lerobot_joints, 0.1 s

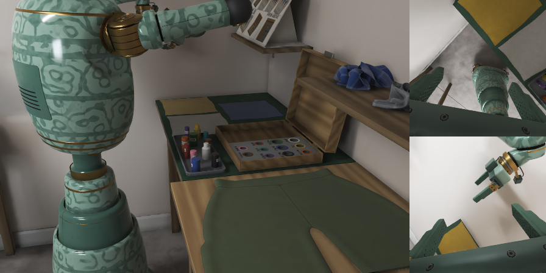R joints 111 38 -110 118 30 0 6, 441 50 401, 21 95 -25, 53 11 84, 110. L joints 101 48 -82 95 140 -127 92, 492 269 340, 0 0 -100, 0 -100 0, 110. Torso joints 382. Base. Camera -628 -1202 630, 66 65 -38, 70 -71 -1
{"right_j1.pos": 110.7, "right_j2.pos": 38.1, "right_j3.pos": -110.1, "right_j4.pos": 118.2, "right_j5.pos": 29.9, "right_j6.pos": 0.5, "right_j7.pos": 5.5, "right_grip.pos": 100, "left_j1.pos": 100.6, "left_j2.pos": 48.4, "left_j3.pos": -82.3, "left_j4.pos": 94.8, "left_j5.pos": 139.8, "left_j6.pos": -126.9, "left_j7.pos": 92.2, "left_grip.pos": 100, "t1.pos": 381.8, "forward.pos": 0.0, "left.pos": 0.0, "turn_left.pos": 0.0}

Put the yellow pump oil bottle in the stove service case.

{"right_j1.pos": 107.2, "right_j2.pos": 37.4, "right_j3.pos": -109.3, "right_j4.pos": 119.4, "right_j5.pos": 38.7, "right_j6.pos": -16.9, "right_j7.pos": 30.8, "right_grip.pos": 100, "left_j1.pos": 100.5, "left_j2.pos": 48.4, "left_j3.pos": -82.2, "left_j4.pos": 94.8, "left_j5.pos": 139.7, "left_j6.pos": -126.8, "left_j7.pos": 92.1, "left_grip.pos": 100, "t1.pos": 382.4, "forward.pos": 0.0, "left.pos": 0.1, "turn_left.pos": 0.0}
